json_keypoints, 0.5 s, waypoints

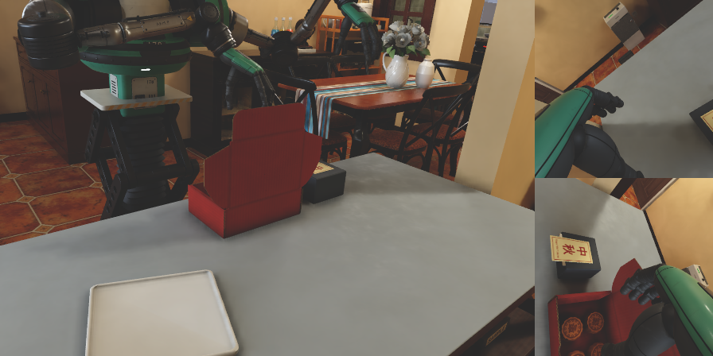R 411 95 261, 8 -5 -100, 65 76 1, 69, tips 15 5 125, 21 88 125, 4 89 126, -13 89 122, -27 91 108. L 426 448 377, 0 0 -100, -100 0 0, 96, tips 15 12 123, 21 -106 124, 4 -106 125, -13 -107 122, -28 -104 102. Base. Camera 1246 -536 503, -70 60 -38, 63 78 6
{"right": {"points": [401.9, 100.4, 380.7, 382.4, 61.0, 260.6, 439.8, 128.5, 261.8], "thumb": [15.0, 4.8, 124.6], "index": [21.3, 87.9, 125.4], "middle": [3.9, 88.8, 125.8], "ring": [-12.5, 88.9, 122.1], "little": [-27.4, 90.9, 108.5]}, "left": {"points": [426.1, 448.7, 496.5, 367.9, 448.5, 376.6, 483.9, 448.4, 376.4], "thumb": [15.0, 12.0, 123.1], "index": [21.1, -105.6, 124.2], "middle": [4.0, -106.2, 125.3], "ring": [-12.6, -106.9, 121.5], "little": [-28.2, -104.4, 102.2]}, "base": [0.0, 0.0, 0.000]}

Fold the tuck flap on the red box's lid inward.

{"right": {"points": [424.6, 69.9, 405.9, 404.5, 38.2, 281.5, 482.2, 99.8, 293.3], "thumb": [15.0, -0.4, 124.6], "index": [21.3, 93.9, 125.4], "middle": [3.9, 94.8, 125.8], "ring": [-12.5, 94.9, 121.1], "little": [-27.4, 95.9, 106.5]}, "left": {"points": [448.8, 402.1, 482.8, 402.2, 378.4, 365.4, 494.1, 378.3, 364.9], "thumb": [15.2, -4.8, 124.3], "index": [21.0, -88.2, 125.5], "middle": [4.0, -88.5, 125.3], "ring": [-12.5, -88.9, 121.6], "little": [-28.1, -95.9, 106.5]}}
